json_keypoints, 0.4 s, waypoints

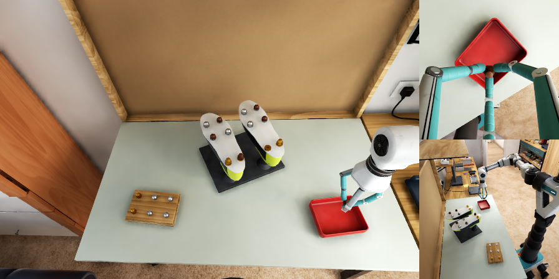R 269 -624 120, 0 0 -100, -99 -13 0, 14, tips 0 -13 199, 11 7 199, -12 7 200. Camera 39 -208 852, 61 -6 -79, -19 -98 -7
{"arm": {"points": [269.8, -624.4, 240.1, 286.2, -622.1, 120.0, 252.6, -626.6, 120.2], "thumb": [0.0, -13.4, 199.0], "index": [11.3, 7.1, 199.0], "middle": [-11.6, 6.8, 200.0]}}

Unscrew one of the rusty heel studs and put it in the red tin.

{"arm": {"points": [257.2, -646.0, 212.4, 266.7, -648.4, 92.4, 246.9, -643.0, 92.4], "thumb": [0.0, -9.3, 197.7], "index": [5.5, 4.7, 197.0], "middle": [-5.3, 2.8, 197.9]}}
